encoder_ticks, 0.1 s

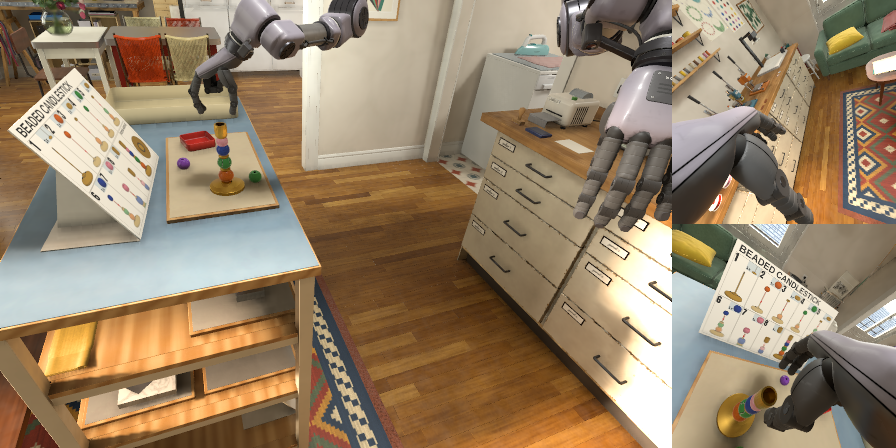R joints 3 -4 89 -37 -75 65, 460 -334 229, 0 0 -100, 47 -88 0, 57, tips 15 11 125, 24 83 125, 5 83 125, -11 40 66, -27 38 59. L joints 22 22 85 23 -70 -2, 593 424 332, 0 0 -100, -100 0 0, 96, tips 15 12 123, 26 -105 124, 5 -106 125, -16 -106 122, -40 -102 103. Torso joints 786. Base. Camera 1092 346 542, -72 -38 -58, -51 86 6
2084,2002,3060,1623,1191,2793,57,15,11,125,24,83,125,5,83,125,-11,40,66,-27,38,59,2298,2303,3011,2311,1251,2023,96,15,12,123,26,-105,124,5,-106,125,-16,-106,122,-40,-102,103,786,0,0,2048

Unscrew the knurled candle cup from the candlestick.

2094,1998,3042,1607,1173,2835,48,15,16,125,23,78,125,5,79,125,-11,40,66,-27,38,60,2299,2304,3011,2311,1250,2023,96,15,12,123,26,-105,124,5,-106,125,-16,-106,122,-40,-102,103,786,0,0,2048
